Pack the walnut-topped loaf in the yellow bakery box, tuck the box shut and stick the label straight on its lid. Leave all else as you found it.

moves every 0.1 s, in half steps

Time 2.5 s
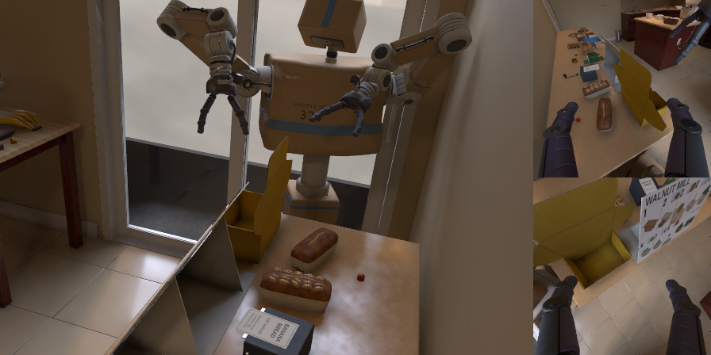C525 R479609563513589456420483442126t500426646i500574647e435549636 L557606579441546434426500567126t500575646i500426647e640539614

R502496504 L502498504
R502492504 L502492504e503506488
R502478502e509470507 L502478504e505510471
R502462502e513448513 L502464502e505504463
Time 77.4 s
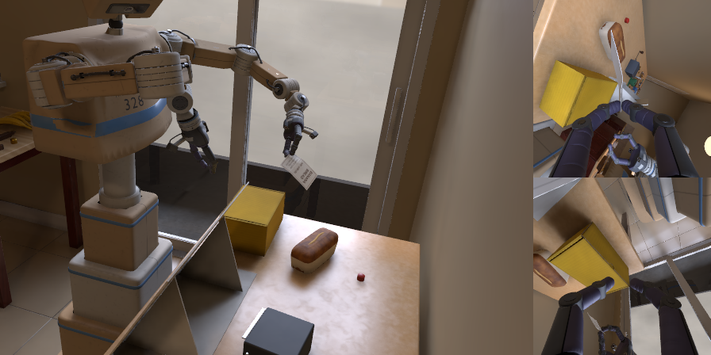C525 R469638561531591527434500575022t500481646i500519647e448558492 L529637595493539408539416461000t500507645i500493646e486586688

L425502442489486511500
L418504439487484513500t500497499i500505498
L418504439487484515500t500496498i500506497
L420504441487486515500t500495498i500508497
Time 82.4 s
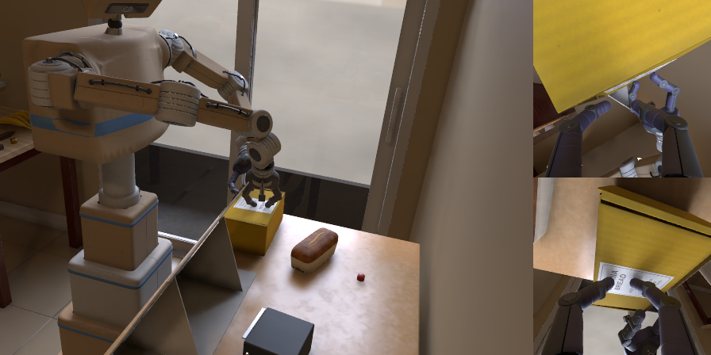C525 R509662557504591542400503504022t500481645i500519647e455578510 L496659573499529404590458486029t500522646i500476647e477611686

L494496501
L494496501
hold
Rt500498502 L494496499
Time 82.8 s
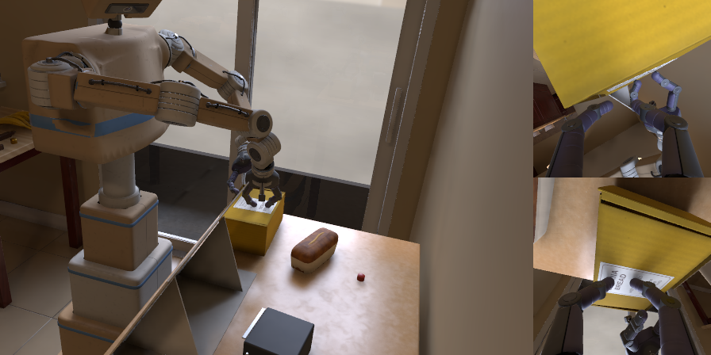C525 R509662557504591542400503504022t500481646i500519647e455578510 L495659573499529404590458486026t500522646i500479647e477611687

L494496501
hold
hold
hold
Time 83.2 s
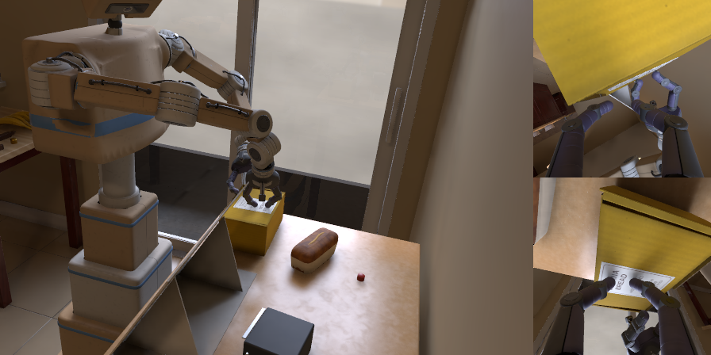C525 R509662557505591542400503504020t500482646i500518647e455578510 L495659573499529404590458487026t500522646i500479647e477611687

Rt500496502 L489474509t500512501i500488500
R494504497t500495501 L484452520504498502500t500517501i500483500
R494496499i500500499 L487452529513492507500t500515500
R494486499i500501500 L489460533519488512500
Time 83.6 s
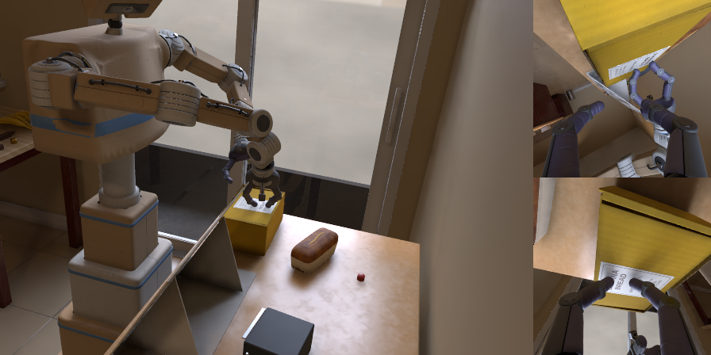C525 R509661557504591542400503504023t500479647i500518646e455577510 L493651579502535406592462488056t500537646i500464647e476606693

R494476499 L491470533523486514500
R490472499t500502499 L491476533527486514500
R477478510 L491476533529484515500
R464486523t500503499 L493478533529484515500
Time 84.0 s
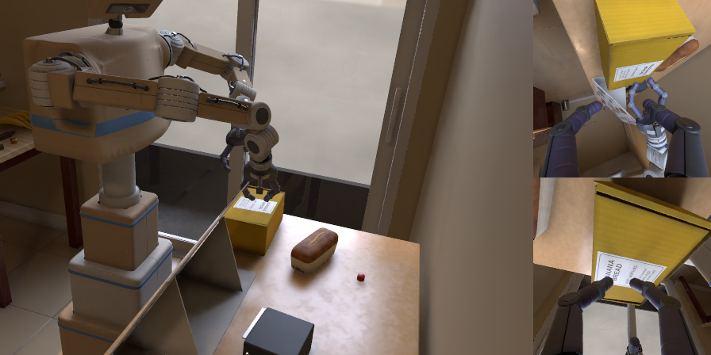C525 R506657559504591542400503504023t500479646i500519647e455574507 L492646587508554416597475493060t500539646i500462647e476596699

R458494528 L495478535529484515500
R458502526 L495478533529484515500e522450494
R471514515 L495478533529486515500e525448484
R486522505500500502500 L493478531529486515500e526450478
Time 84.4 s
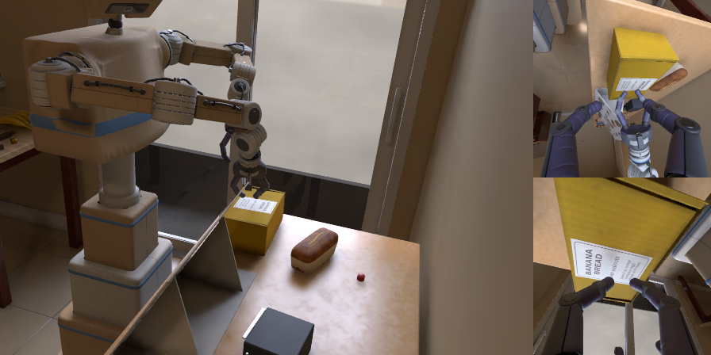C525 R500659564504591542400502504022t500480646i500519647e454575503 L491642595510571431599487501060t500539646i500462647e480586698

R492526501 L493478531529484515500e526452476
R496520498 L495480531529484515500e526452472
R496510498 L495478531529484515500e525448468
R494504499500500498500 L495480529527486516500
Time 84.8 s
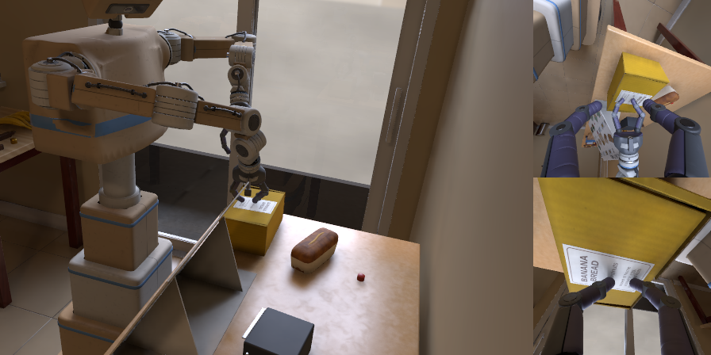C525 R500662564504591542400502504021t500481645i500518647e454578504 L491638603509585448599496512060t500539646i500462647e484575693

R494504499500500496500t500499501 L496484522523488512500
R494504499497500494500 L495490514515492509500
R494504499497500492500t500499501 L495494507508496505500
R496504498497500492500i500502501
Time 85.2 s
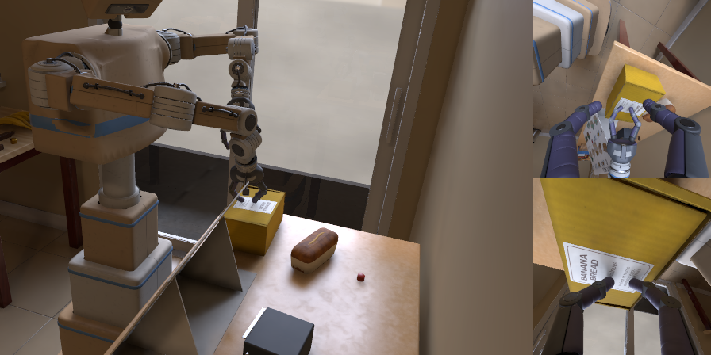C525 R499662564508591541400507504021t500480646i500518646e454577502 L490637606507590457599500517060t500539646i500462647e486570689

hold
hold
R498478496t500494500i500509502e500480500
R493452493500502498500t500484500i500522501
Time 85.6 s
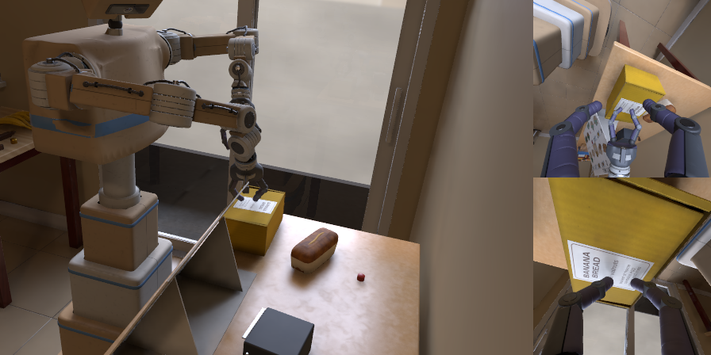C525 R500659564510591540400508504029t500477647i500522647e454576502 L490637606507590457599500517060t500539646i500462647e486570689

R478440482500510500500i500518500
R463446465502520502500i500510499
R452456452504528502500
R445464447504534504500
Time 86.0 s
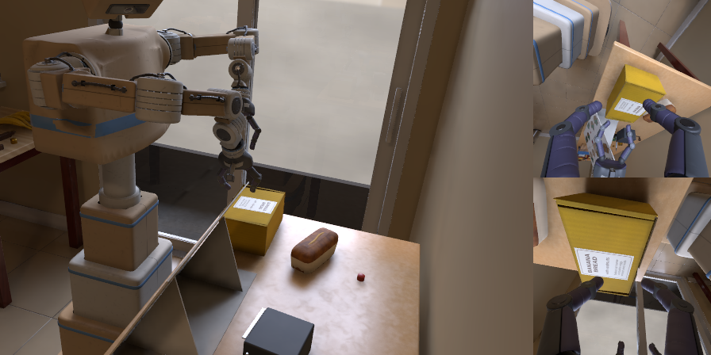C525 R492649556516590540403508522055t500464646i500536647e449570489 L490637606507590457599500516060t500539646i500462647e486570689

R445468445505534506500 L498498498
R445470447505532506500
R445470445503534506500
R445470447503534506500
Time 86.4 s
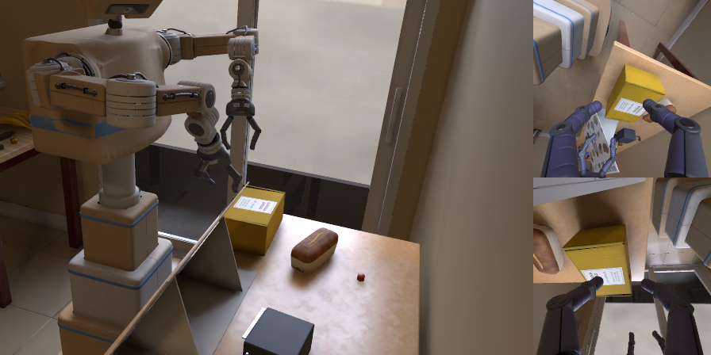C525 R480642544523590537412504547055t500464646i500536646e439567474 L490637606507590457599500516060t500539646i500462647e486570689

R445470449504532504500
R450474452502528504500e452480456
R461480463502522504500
R474486476500516504500
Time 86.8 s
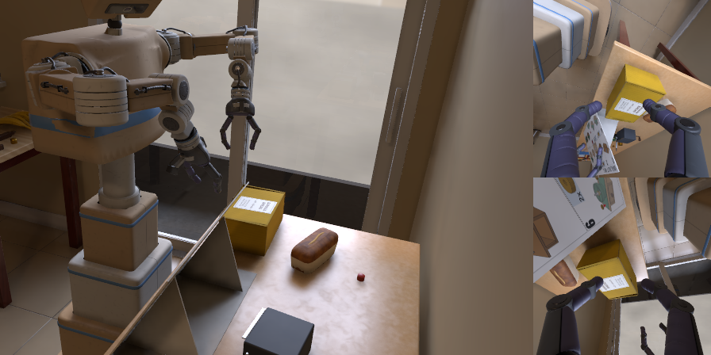C525 R471638534529589534423501563055t500464646i500536646e428564464 L490637606507590457599500516060t500539646i500462647e486570689

R487492487500508504500
R494496497500502502500
hold
hold
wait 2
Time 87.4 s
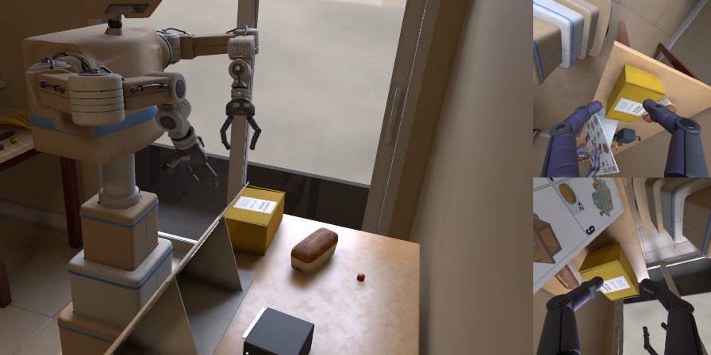C525 R470637533529590533424500565055t500464646i500536646e427563463 L490637606507590457599500516060t500539646i500462647e486570689

R498498502
hold
hold
hold
R498496500
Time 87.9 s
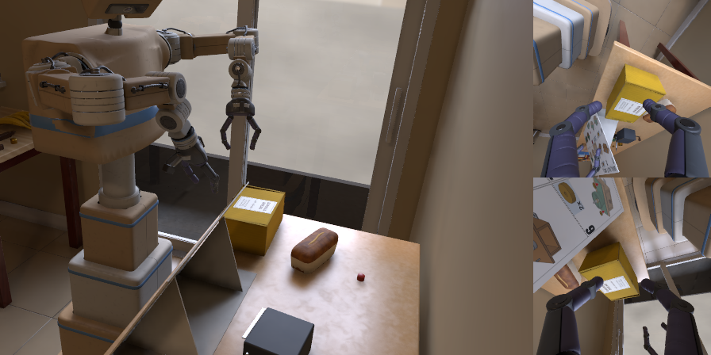C525 R470637533529590533424500565055t500464646i500536646e427563463 L490637606507590457599500516060t500539646i500462647e486570689

hold
hold
hold
hold
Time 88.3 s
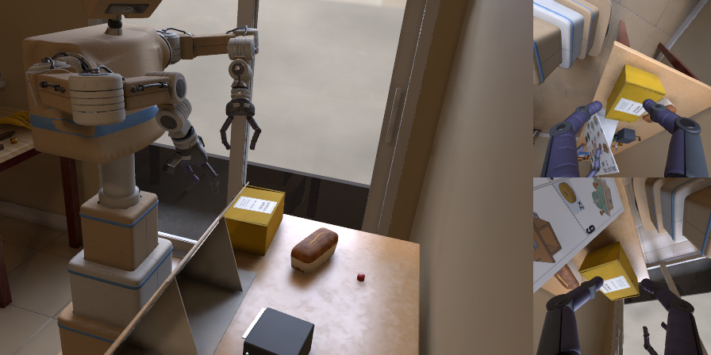C525 R470637533529590533424500565055t500464646i500536646e427563463 L490637606507590457599500516060t500539646i500462647e486570689

done
